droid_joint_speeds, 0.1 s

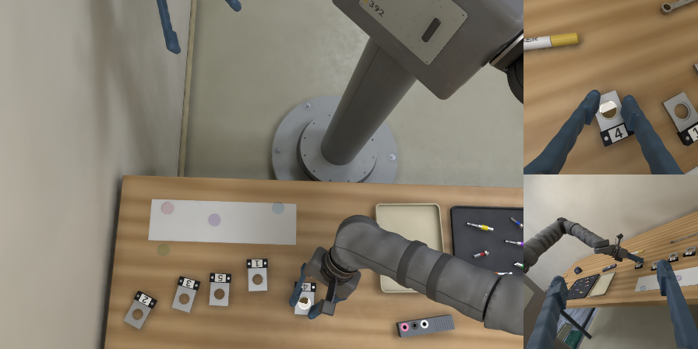R joints 1 26 36 129 -98 110 -51, 361 -245 302, 28 96 -7, 87 -29 -39, 124. L joints 101 44 -133 118 -160 72 90, 559 260 30, 55 13 -82, 23 -97 0, 31. Camera 599 152 1013, -17 -16 -97, -73 69 1

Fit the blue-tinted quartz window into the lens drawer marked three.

[0.00, 0.00, 0.00, 0.00, 0.00, 0.00, 0.00, 0.00, 0.07, -0.07, 0.07, 0.13, 0.16, 0.04, -0.10, 0.75]
